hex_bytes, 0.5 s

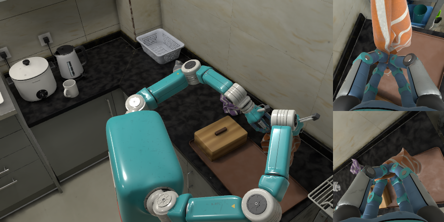R 427 871 791, 46 73 51, -51 69 -52, 0, tips 0 -6 124, 7 0 126, 0 7 126, -5 0 127. L 365 963 869, 66 68 -33, -9 -36 -93, 2, tips 0 5 121, 9 0 121, 0 -11 124, -5 0 121. Base. Camera 1259, -5 69 72, 100 7 0

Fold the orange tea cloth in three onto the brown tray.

6C17ED6B78D7789834FFF8008008008008008008008008008008008007128F17A874C9FD6A7FFF800800800800800800800800800800800800800800800
